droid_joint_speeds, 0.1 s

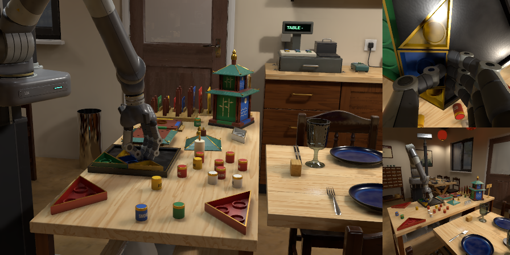R joints 6 39 28 126 -46 19 -21, 468 171 40, 5 13 -99, 32 94 14, 0, tips 0 -12 175, 30 9 178, 0 9 178, -30 9 178. Torso joints 817. Base. Camera 1417 -949 515, -54 80 -25, 83 56 2

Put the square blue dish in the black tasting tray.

[0.00, 0.00, 0.00, 0.00, 0.00, 0.00, 0.00, 0.97, 0.000, -0.018, 0.002, 0.000, 0.017, 0.001, 0.000, 0.017, 0.002, 0.000, 0.017, 0.002, 0.000, 0.000, 0.000, 0.00]
